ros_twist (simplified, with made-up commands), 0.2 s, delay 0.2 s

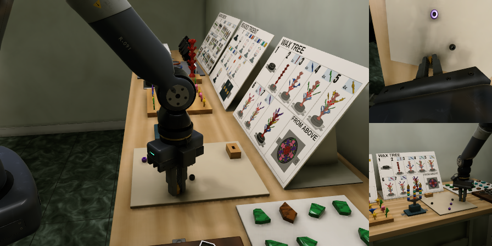R 414 -195 22, 0 0 -100, 100 -2 0, 13. Base. Camera 102 -608 420, 57 70 -43, 77 -63 -1

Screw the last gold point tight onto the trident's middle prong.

twist: {linear: {x: 0.040, y: 0.066, z: 0.090}, angular: {x: -0.01, y: -0.01, z: 0.39}}
gripper: {position: 0.000}
cmd_vel: {linear: {x: 0.000, y: 0.000}, angular: {z: 0.00}}
